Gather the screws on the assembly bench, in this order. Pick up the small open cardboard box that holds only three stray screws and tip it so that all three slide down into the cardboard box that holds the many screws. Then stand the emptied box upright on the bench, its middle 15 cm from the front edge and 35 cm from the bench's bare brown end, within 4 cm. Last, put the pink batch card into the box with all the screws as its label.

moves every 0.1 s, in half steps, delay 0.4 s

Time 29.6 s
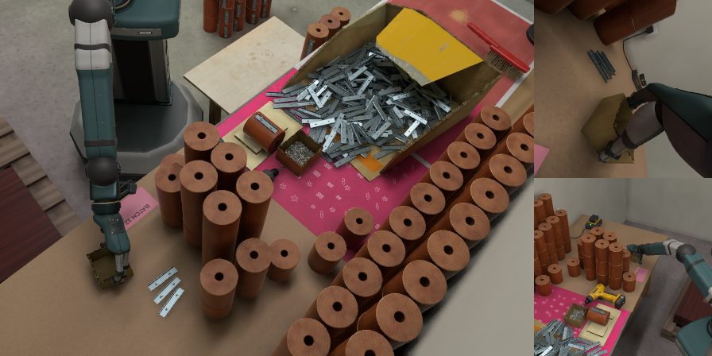C558 R436780356472588461554481418086t515495625i521600626m504593626e422691472

Rt501486493i501516492m500515497
Rt501492496i501509494
Rt501500500i500500499m500503499
Rt502503502
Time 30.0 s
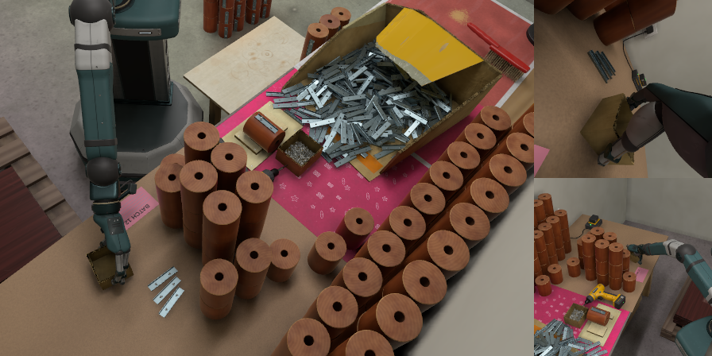C558 R436780355472588461554481418095t514490624i521603625m504598626e422691472

Rt500502501
Ri500499501
hold
hold
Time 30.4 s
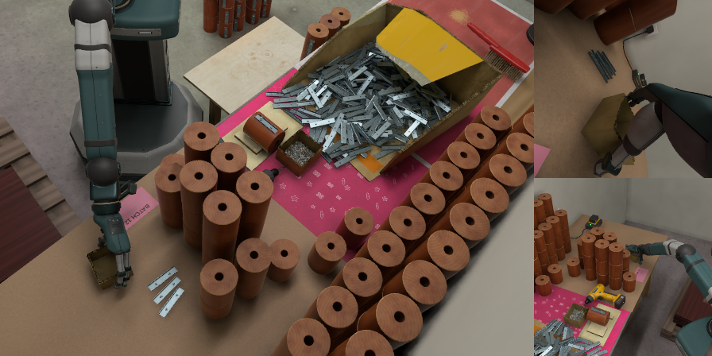C558 R436781356472588461554481418096t516481619i521612620m504611623e422691472

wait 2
R500496500
R500480500
R500460502
R499436504
R497424508499502496500
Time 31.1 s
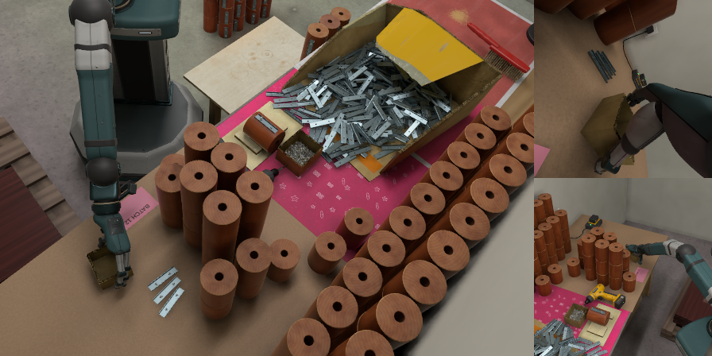C558 R436780355472588461554481418096t516482620i521611622m504612623e422691472

R490434530496510488500
R481454555491516479500
R478476572488518473500
R476490576488518471500
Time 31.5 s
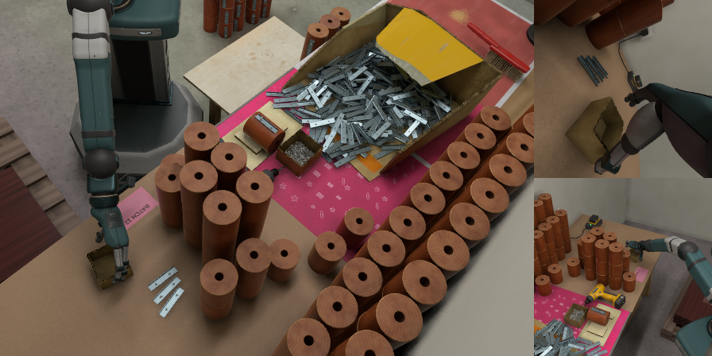C558 R436770356473588461554480418096t516482620i521611622m504612623e421685474

R476496576488518471500
R476496574488518471500
R474496574488518471500
R476496572488516471500
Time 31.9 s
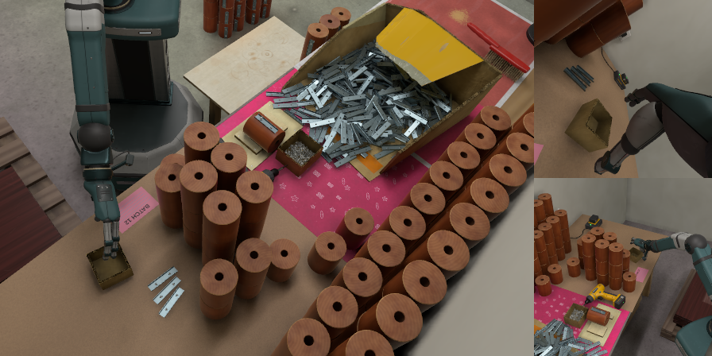C558 R433762368482588457540467415096t516482620i521611622m504612623e419670481

R477498568488516473500
R480498561491514475500
R482500549491510479500
R487500536494508485500
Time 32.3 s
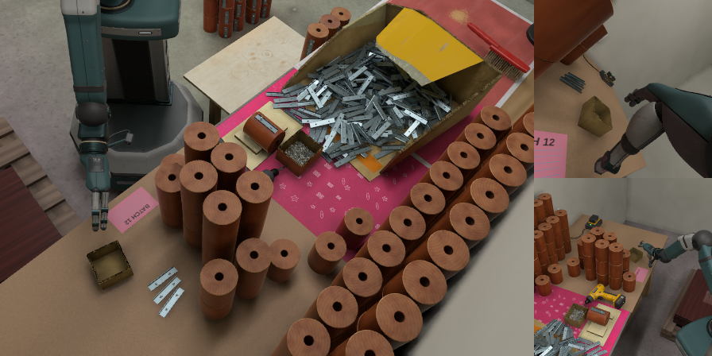C558 R428760384495586450520452415096t516482620i521611622m504612623e417660488

R493502519497504492500
hold
R500500500
hold
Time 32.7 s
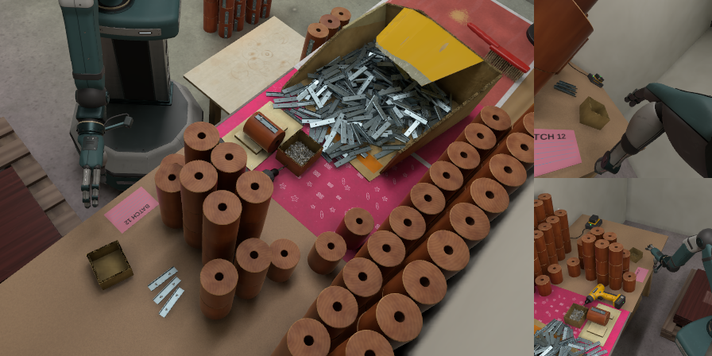C558 R425760396504582443504443418096t516482620i521611622m504612623e415656492

hold
Rt517512504i501506497m500503500
Rt546538500i503517490m500514497
Rt559569483i504526482m500526491
Rt540590462i505525480m500530487
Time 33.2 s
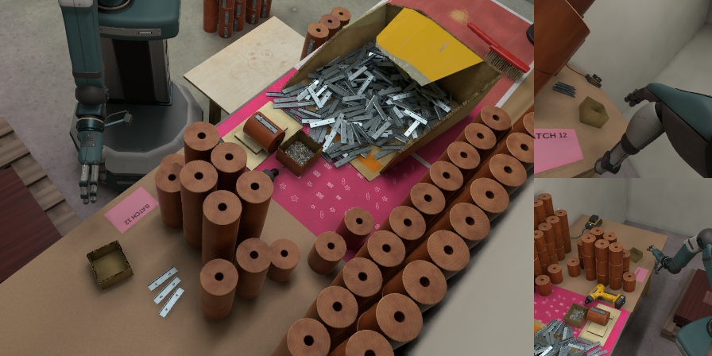C558 R424760397505582443502443418096t516482620i521611622m504612623e415656493

Rt498586455m501525485
Rt480555469i502507492m501516487
Rt478525487i500502498m500506493
Rt490504500i496490510m500497503
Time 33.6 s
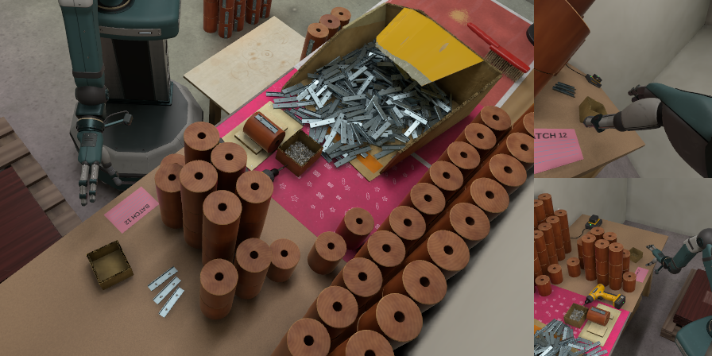C558 R424760397505582443502443418086t572531614i524632608m504632617e415656493

Rt495488509i490461527m499460521
Rt490473513i491429529m500411509
Rt479461508i496420515m502404471
Rt467455495i499447502m502437450
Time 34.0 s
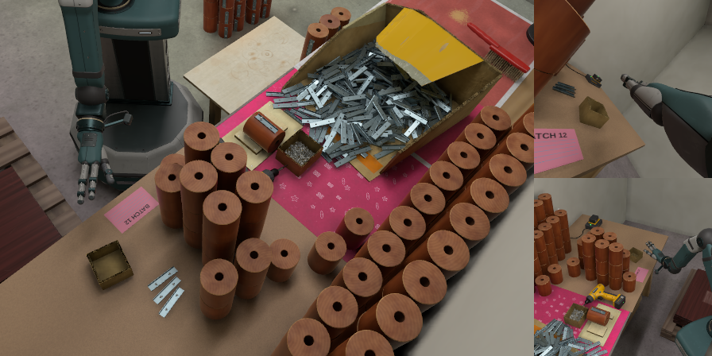C558 R424760397505582443502443418032t560601576i527643598m504652604e415656493

Rt474468493m502479462
Rt486483494i500495499
Rt494495497i500497499m500499496
R500502500t498498499i500496499
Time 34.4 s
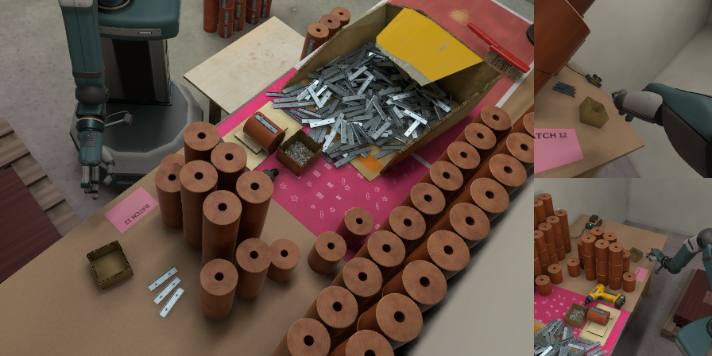C558 R424760397505582443502443418000t543570588i517565629m505553600e415656493

R500512500t498498499
R500526500
R498542500t499500499
R498554500
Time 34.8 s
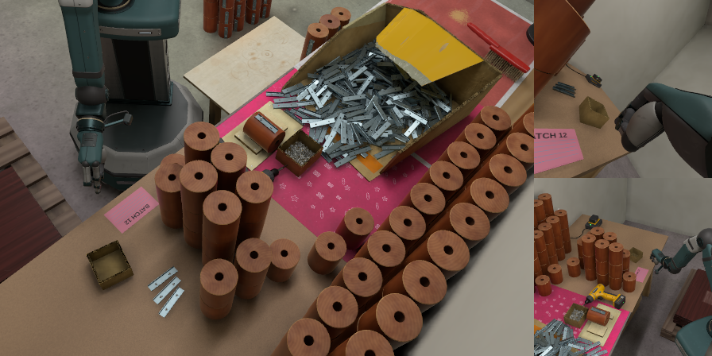C558 R424760397505582443502443418000t523546582i517550625m506544575e415656493

R498566500
R498572502
R498570502
R498560500
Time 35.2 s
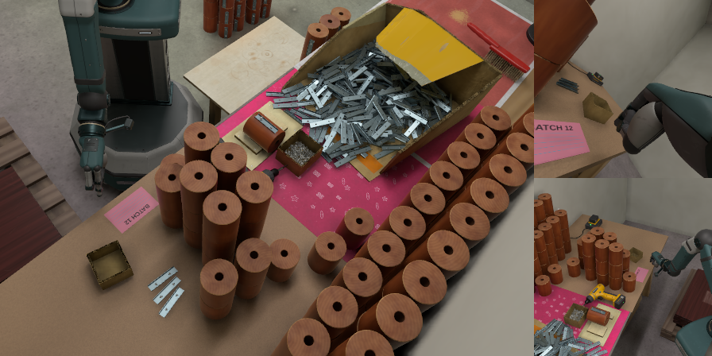C558 R424766397505582443502443418000t521544581i517548625m506543574e415659489

R498546500
R500532500
R500518502
hold
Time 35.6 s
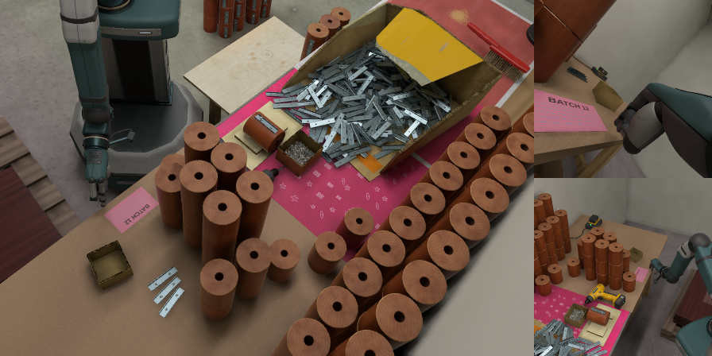C558 R424781397505582443502443418000t521544581i517548625m506543574e415670481

hold
hold
R502498498
R508498487
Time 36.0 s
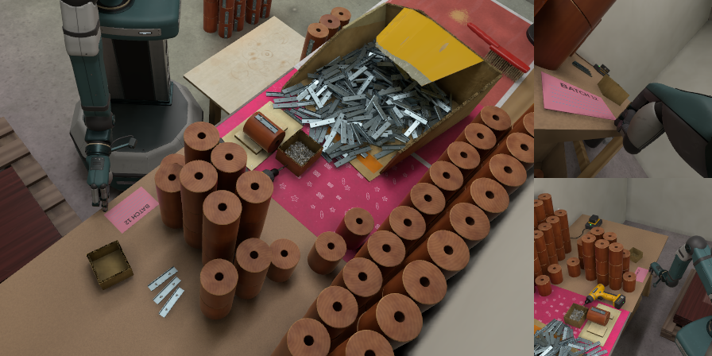C558 R424787397505582443502443418000t521544581i517548625m506543574e415676477

R515498474500498500500
R519500465500496500500
R521500461
R523500461500496500500
R525500464500496500500
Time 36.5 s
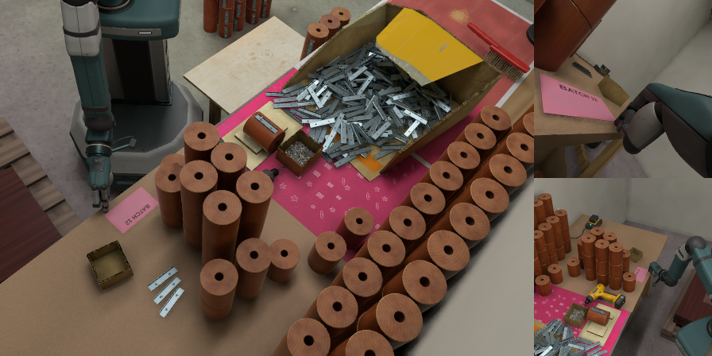C558 R425787395506582443502443418000t521544581i517548625m506543574e415676477

R528498466500496500500
R530498468500496500500
R532500471500496500500
R529500478500496500500
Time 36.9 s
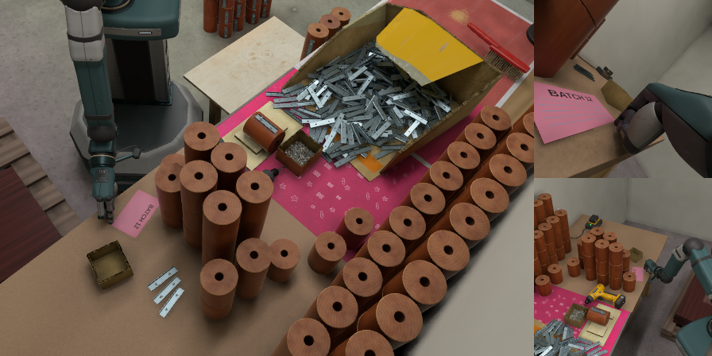C558 R429787387507582443504443418000t521544581i517548625m506543574e417679476

R518500487
hold
R502500500
hold
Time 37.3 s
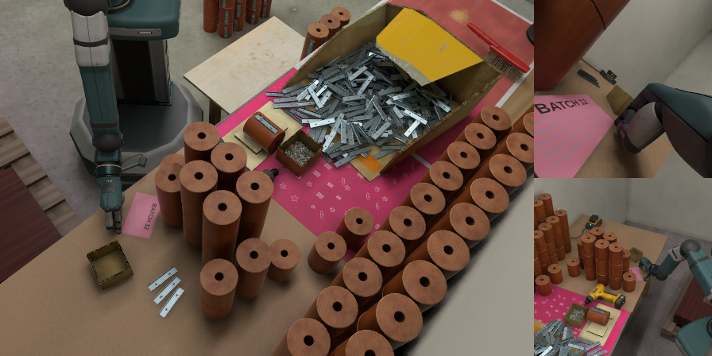C558 R436787381509582444507443418000t521544581i517548625m506543574e420682475

R500498500
R502488502500500500500
R507476507500498500500
R526480527500496500500
R543492547500492500500
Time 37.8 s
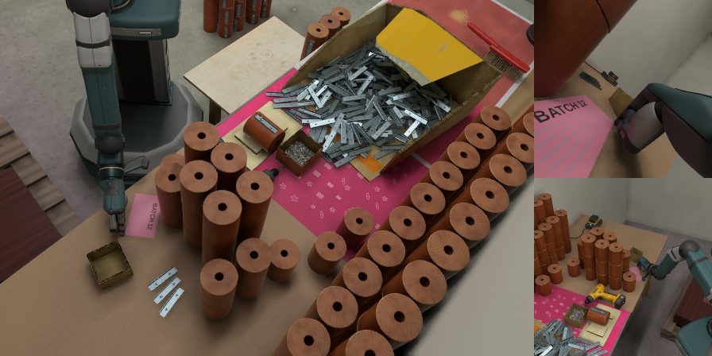C558 R437786380509582444508443418000t521544581i517548625m506543574e421682475

R552498553500490500500
R553502551500490500500
R537514535500492500500
R519526518
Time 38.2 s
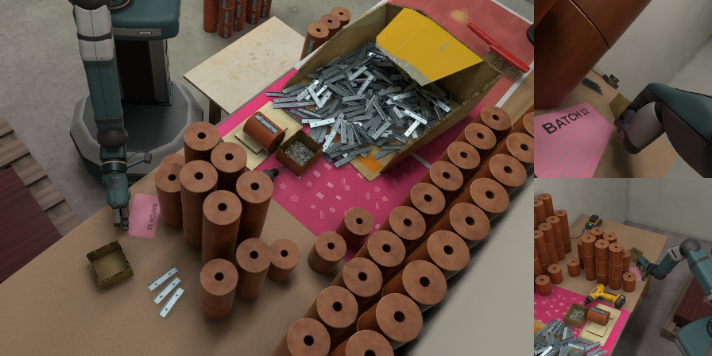C558 R441783384511582444510443418000t521544581i517548625m506543574e422679476

R507522505
hold
hold
hold
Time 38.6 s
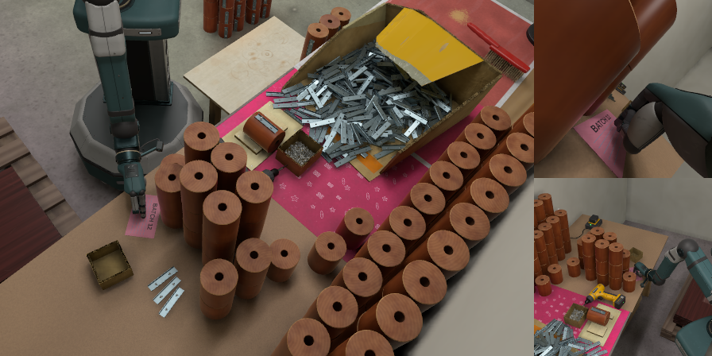C558 R450785393514582444515443419000t521544581i517548625m506543574e427677479

R495504511
R489504520500502500500
R483502525
R481502527500502500500
R479502527500502500500i501497499
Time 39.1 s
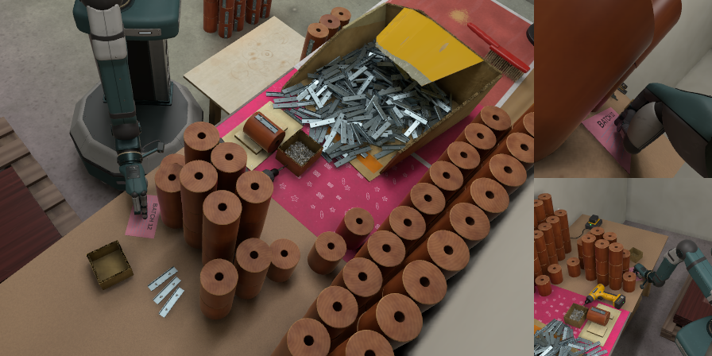C558 R450786393514582444515443419000t521544581i517548625m506543574e427678478

R479502527
R479504527502502500500i501497499
R479504527502502500500i500498499
R479504527500502500500
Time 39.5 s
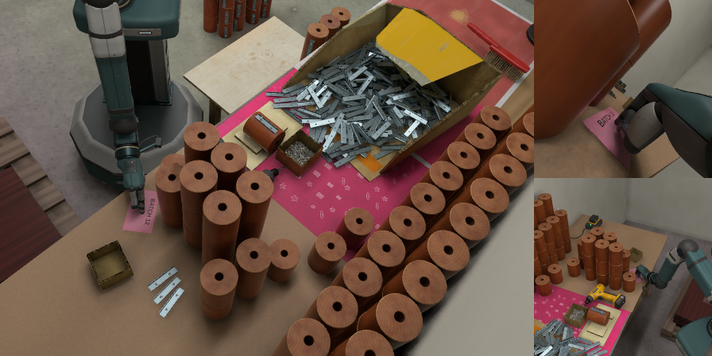C558 R448786398514582444514442419000t521544581i517550625m506543574e427677478

R479504527500502500500i499499500
R481504527502502500500
R483504525502502500500
R488502516i500497499
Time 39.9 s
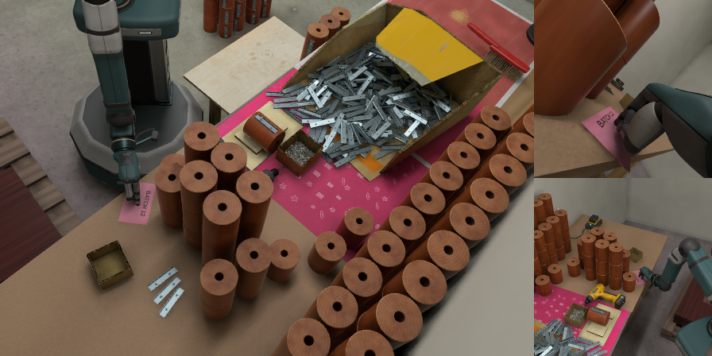C558 R444786403513582444512443419000t521544581i518548624m506543574e425675479

hold
hold
Ri500496499
R498500500
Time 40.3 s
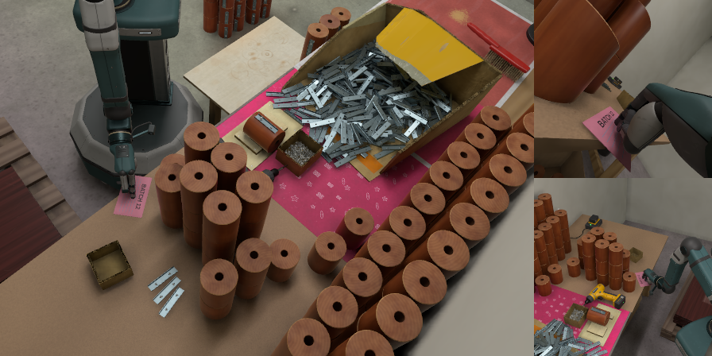C558 R440786409512582444511443419000t521544581i517549625m506543574e424674480

R498484500
R497464506498500500500i500497499
R492450529492500497500i500499500
R489450552485502496500i500502501
R485456569481502493500
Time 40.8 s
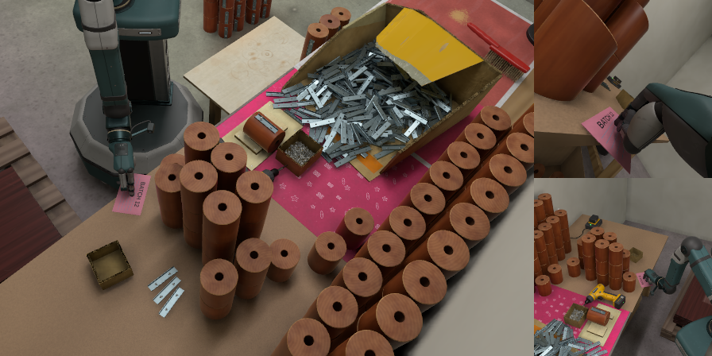C558 R440786410512582444511443419000t521544581i517547624m506543574e423673480

R484462575479502493500
R487470564481502495500
R490480548485500494500
R496490527492500497500
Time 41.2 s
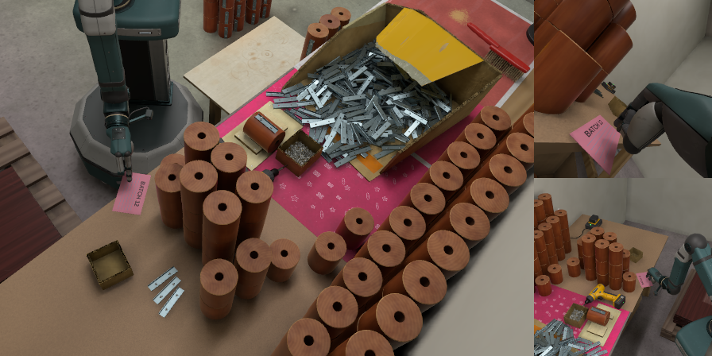C558 R438776417513577438509437423000t521544581i517547624m506543574e422667484

R497496508496500499500
hold
hold
hold
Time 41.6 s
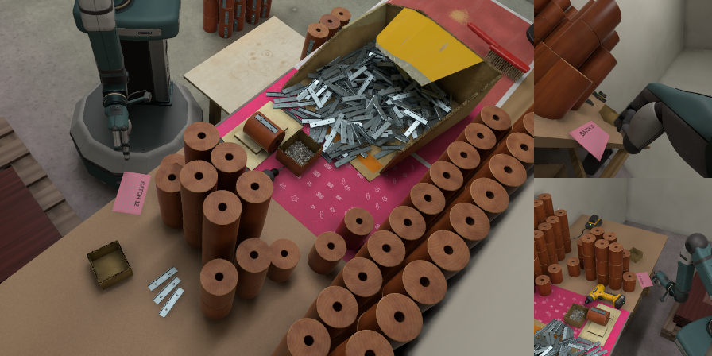C558 R435770429516569429506428431000t521544581i518548625m506543574e422666485

Rt499500508i499509503m500500504
Rt498492529i499528505m499502521
Rt496467542i501542503m498523542
Rt495449533i503548497m498555544
Rt497455515i502532496m499553528
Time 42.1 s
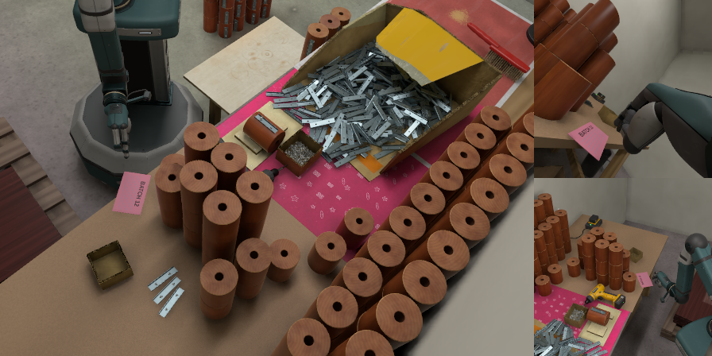C558 R435769430516568428505427432000t521544581i518548625m506543575e422666484

Rt498472500i503518496m500539508
Rt499488498i502507498m500518500
Ri502503499
hold
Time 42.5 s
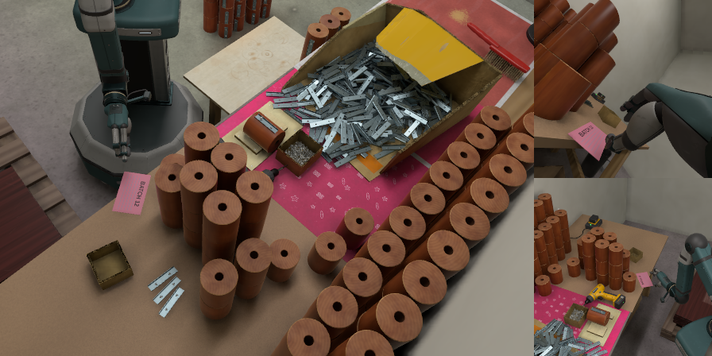C558 R435770429516568428505427432065t516506625i519594627m504579623e422666484

R500502502t500506501i500495501m500495499
R502514502496500499500t500516502i500488501m500488500
R503530504490500497500t500516501i500490500m500488500
R503546504482498498500t500512500i500493499m500488500
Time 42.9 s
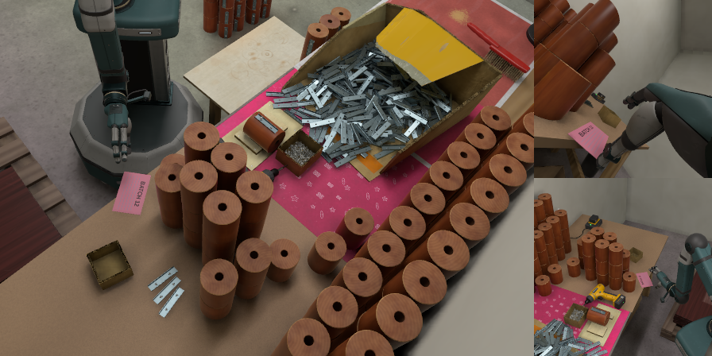C558 R435770430516568428505427432096t515488623i521605625m504606626e422666484

R504556501477498497500t500510500i500493499m500488500
R507560491481498497500t500512500i500490500m500488500
R509556477486498498500t500513500i500489500m500488500
R508544469492500499500t500510500i500489500m500488500
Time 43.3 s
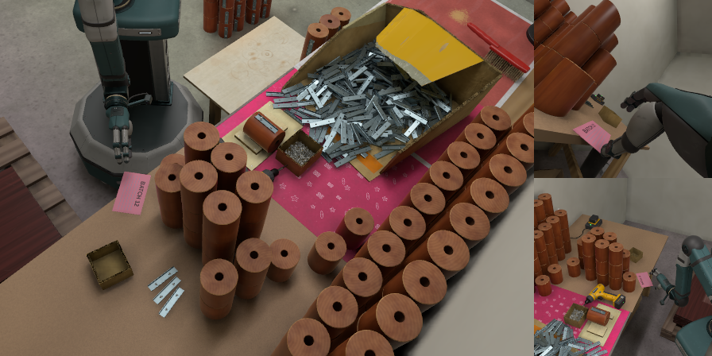C558 R436774430517564425505424436075t515503625i521592626m504594625e423671481

R506528471t500509500i500489500m500489500
R503512481t500500499i500498500m500499500
R501504494500500500500t500506499i500495499m500498499
Rt500500499i500498500m500499500
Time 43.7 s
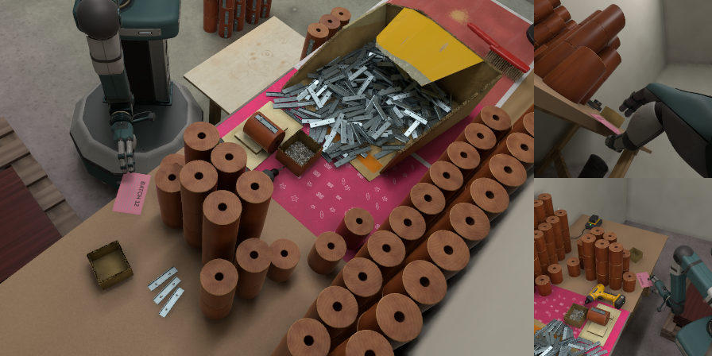C558 R437785427518554418504416446048t515517625i521581626m504579625e425692472

Rt500505499i500494499m500496499
Rt500501500i500497500m500497500
Rt500503500m500499500
Rt500502501i500497501m500496501
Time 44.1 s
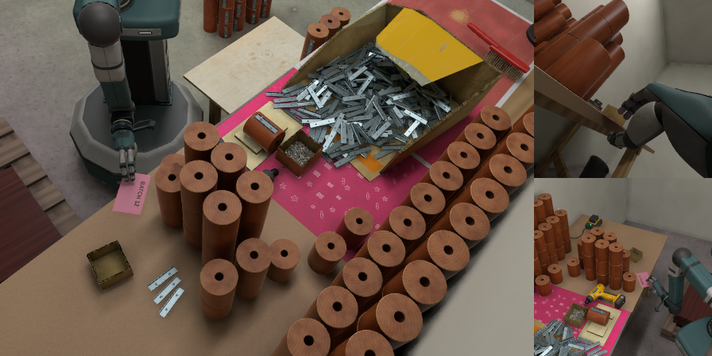C558 R438788423519553417504416447036t515522624i521573625m504573625e425696471

Ri500496501
Rt500503501i500495500m500495500
Rt500504500i500493499m500494499
Rt500505500i500493500m500494500
Rt500505500m500495500
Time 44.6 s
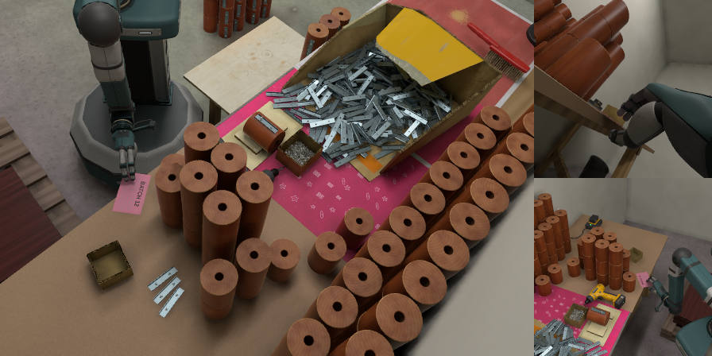C558 R438788423519553417504416447029t515526624i521569625m504570625e425696471

Rt500504500i500495500m500495500
Rt500505500i500493500m500495500
Rt500505500i500493500m500495500
Rt500505500i500493500m500495500
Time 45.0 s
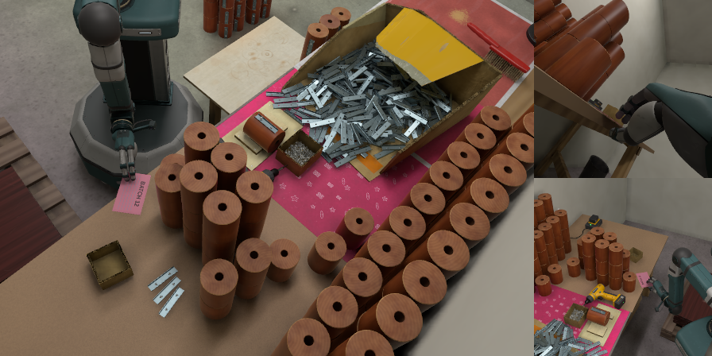C558 R438788423519553417504416447018t515529624i521561625m504562625e425696471

Ri500497499m500495500
R500500500t500504499i500495498m500499499
Rt500509497i500494498m500498498
Rt501515495i500492497m500496498
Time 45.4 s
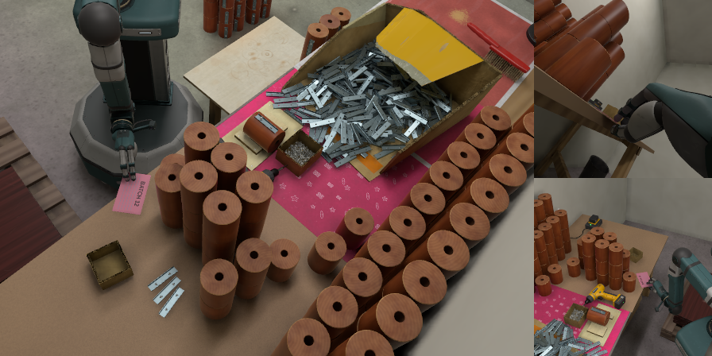C558 R438788423519553417504416447006t516535625i521555626m504556625e425696471

Rt501515495m500496498
Ri499492496
Rt501514495
hold
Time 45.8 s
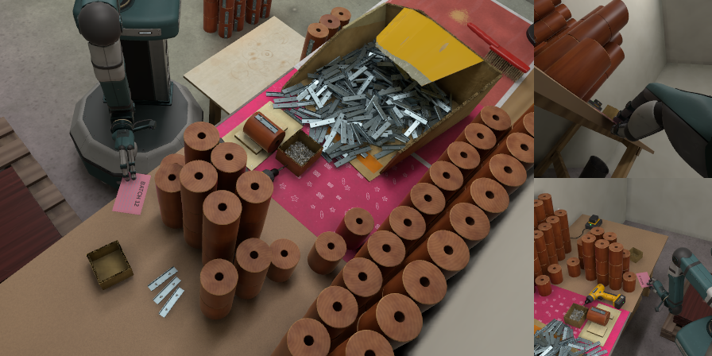C558 R438788423519553417504415447003t515535625i521552626m504555625e425696471

hold
R500486502504500501500
R501466504508500501500
R499446504510500501500
R499434504510500503500
R499422506512500502500
R499414508514500502500
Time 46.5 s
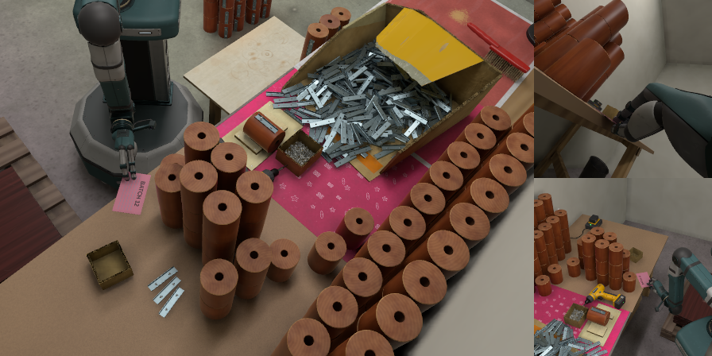C558 R438787423518553417504416446001t515536624i521550626m504554625e425695471

R499416508514500502500
R499426506512500502500
R499442506510500503500
R499458504506500501500
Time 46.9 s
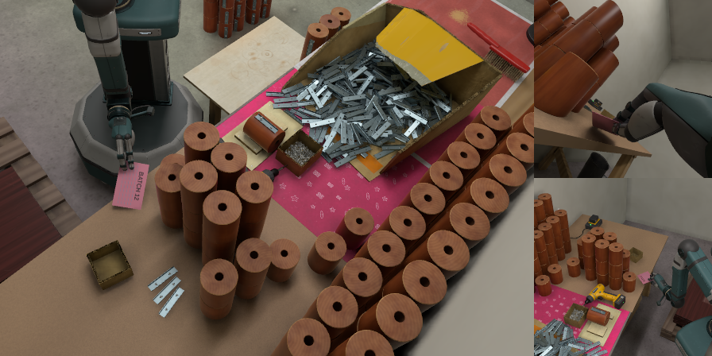C558 R438773425518560422505420440000t515537624i521549625m504554625e424676478

R498476502
R500492500502500500500t503513496i499495498
hold
hold
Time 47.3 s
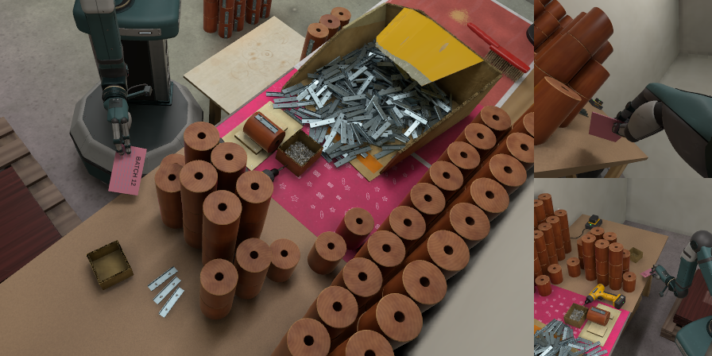C558 R437758426517567428506426433000t514537624i521549625m504554625e421656493

R504480497
R510456497500498500500
R514432496500496500500
R518418496500496500500
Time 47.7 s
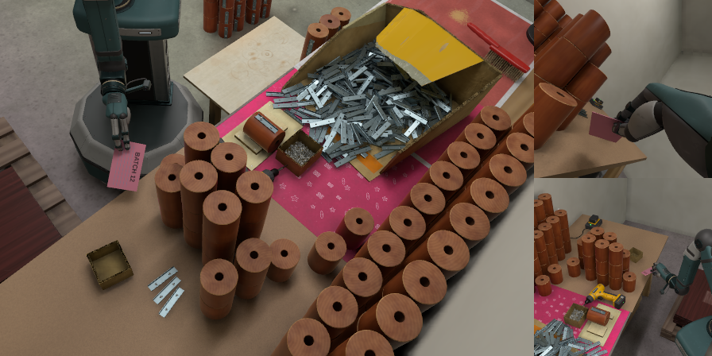C558 R437755427517568429506427432000t515538624i521549625m504554625e421653497

R522404495500496500500
R523396493500494500500
R525390493
R525390493500494500500
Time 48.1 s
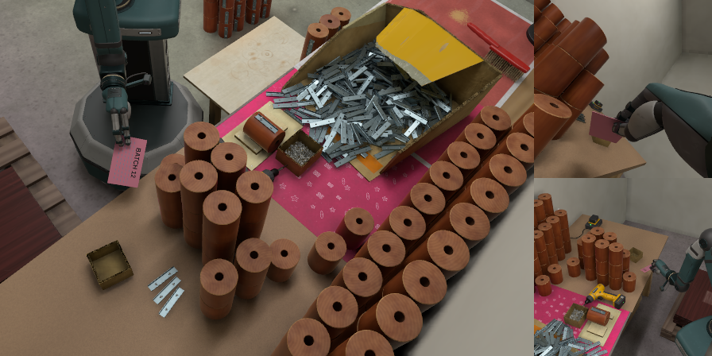C558 R439747426518568429507427432000t515538624i521549625m504554625e420646505

R527390494500494500500
R528392496500494500500
R535394501500492498500
R542398510500490498500
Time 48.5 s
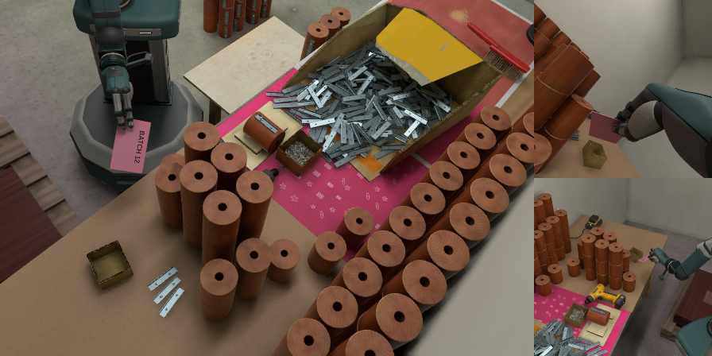C558 R444725425520568430509427432000t515538624i521549625m504554625e417636526

R551404521502488498500
R561414530503486495500
R570430543503484494500t504512496
R578446554503480494500
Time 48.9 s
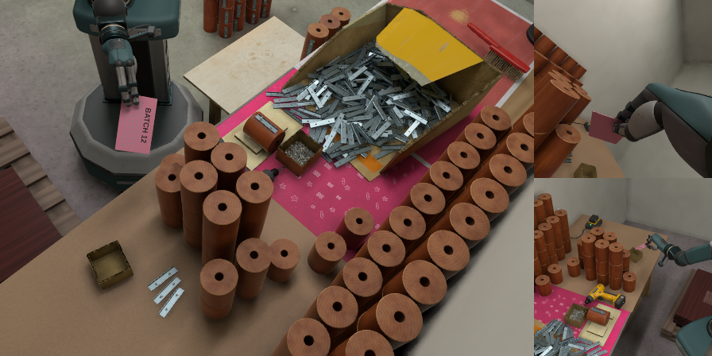C558 R450702424523568431512427432000t515538624i521549625m504554625e413632545

R583464563505478491500
R586482567505478491500
R590498566507476493500
R594508564509476493500
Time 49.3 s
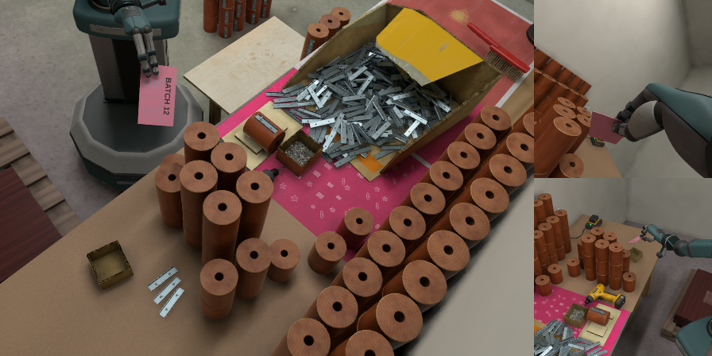C558 R463684430532569435517428432000t515538624i521549625m504554625e409632557

R596520555509476493500
R599532547509478493500
R602544536511480494500
R601552527512482496500
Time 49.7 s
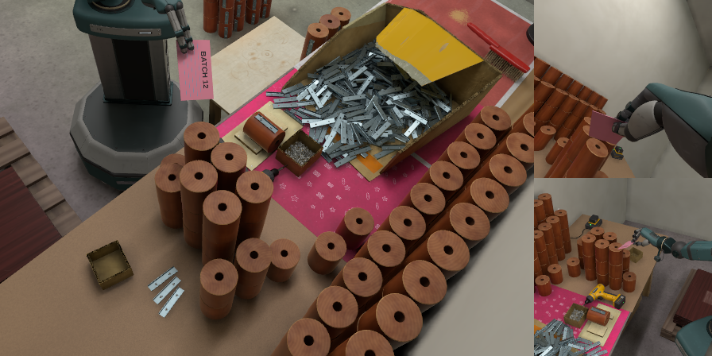C558 R480679444545569443524430433000t515538624i521549625m504554625e405632562

R597562517512484496500
R594570509512486496500
R589576502512490498500
R584578497512492500500
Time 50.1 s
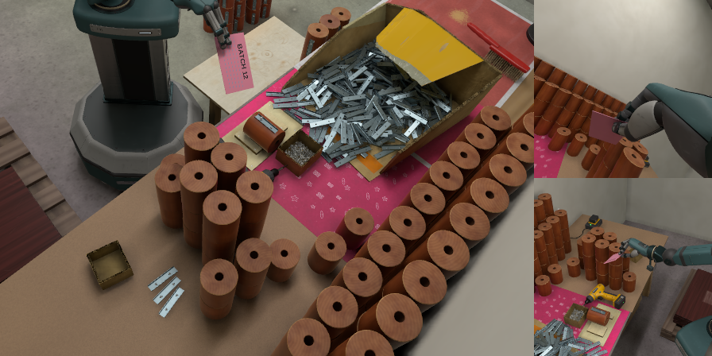C558 R500685454555571456531433432000t515538624i521549625m504554625e408632556

R582580493512492500500
R582582491512494500500
R581582489512494500500
R577584489510494501500
